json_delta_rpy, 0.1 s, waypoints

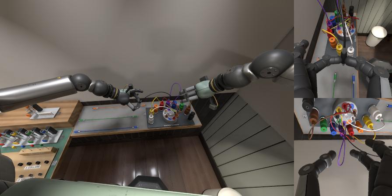R 546 -194 1118, 42 36 -84, -44 88 15, 29, tips 0 -24 145, 23 54 147, 0 23 146, -23 46 147. L 523 82 1056, 20 -75 -63, -98 -19 -9, 4, tips 0 12 128, 23 -78 145, 0 -9 130, -23 -87 142. Base. Camera 135 7 1512, 69 6 -72, 8 -100 0

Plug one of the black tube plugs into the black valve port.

{"right": {"position": {"x": -11.9, "y": -4.2, "z": 5.3}, "rotation": {"roll": -2.0, "pitch": -1.4, "yaw": 6.4}, "grip": 0.24, "thumb": {"thumb_x": 0.0, "thumb_y": -0.4, "thumb_z": 0.1}, "index": {"index_x": 0.0, "index_y": 0.2, "index_z": 0.1}, "middle": {"middle_x": 0.0, "middle_y": 0.3, "middle_z": 0.1}, "ring": {"ring_x": 0.0, "ring_y": 0.8, "ring_z": 0.2}}, "left": {"position": {"x": 0.7, "y": -2.6, "z": 4.8}, "rotation": {"roll": 0.1, "pitch": -1.5, "yaw": -1.3}, "grip": 0.00, "thumb": {"thumb_x": 0.0, "thumb_y": -15.9, "thumb_z": -9.6}, "index": {"index_x": 0.0, "index_y": -0.1, "index_z": -0.1}, "middle": {"middle_x": 0.0, "middle_y": 27.0, "middle_z": -25.0}, "ring": {"ring_x": 0.0, "ring_y": -2.0, "ring_z": -1.6}}, "base": {"forward": -0.4, "left": 0.7, "turn_left": 0.0}}
